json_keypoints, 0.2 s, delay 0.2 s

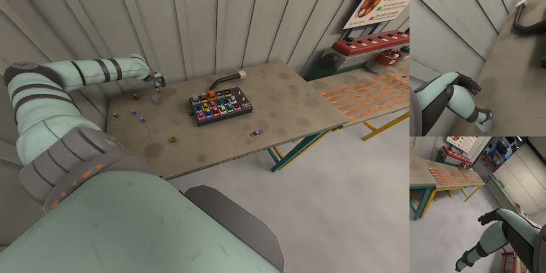R 356 -471 358, 0 0 -100, 91 -42 0, 81, tips 13 -10 103, 18 89 104, 3 90 105. L 437 596 87, 0 1 -100, -90 -43 -1, 44, tips 13 -11 104, 17 -68 105, 4 -68 105. Base. Camera 78 42 554, 43 33 -84, 57 -82 -3
{"right": {"points": [355.9, -471.5, 478.3, 310.5, -450.2, 358.2, 401.6, -492.7, 358.3], "thumb": [12.6, -10.3, 103.3], "index": [17.8, 89.0, 104.3], "middle": [3.4, 89.6, 105.3]}, "left": {"points": [437.1, 594.3, 206.8, 408.4, 581.8, 86.6, 466.6, 609.2, 87.0], "thumb": [12.8, -11.0, 104.2], "index": [17.4, -67.8, 105.4], "middle": [3.6, -68.0, 105.0]}, "base": [0.0, 0.0, 0.000]}

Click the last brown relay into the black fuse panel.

{"left": {"points": [395.4, 677.5, 189.3, 365.1, 668.6, 69.1, 426.7, 687.6, 69.4], "thumb": [12.9, -10.6, 104.3], "index": [17.4, -68.0, 105.4], "middle": [3.6, -67.8, 105.2]}}
